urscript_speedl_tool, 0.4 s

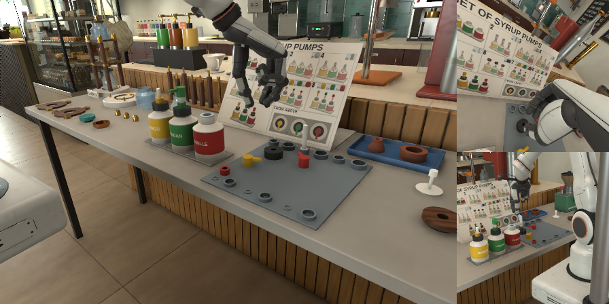R 64 188 725, -2 100 0, 95 2 31, 19, tips 21 46 177, 34 87 178, 9 87 178, -14 57 94, -31 56 84. Base. Camera 338, -2 41 91, 100 4 0

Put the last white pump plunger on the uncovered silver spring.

speedl(in_tool([-0.071, 0.197, 0.058, 0.00, 0.00, 0.00]), a=5)
rq_move(219)
set_thumb([0.000, 0.000, 0.000])
set_index([0.000, 0.000, 0.000])
set_middle([0.000, 0.000, 0.000])
set_ring([0.000, 0.000, 0.000])
set_little([0.000, 0.000, 0.000])
set_base([0.000, 0.000, 0.000])
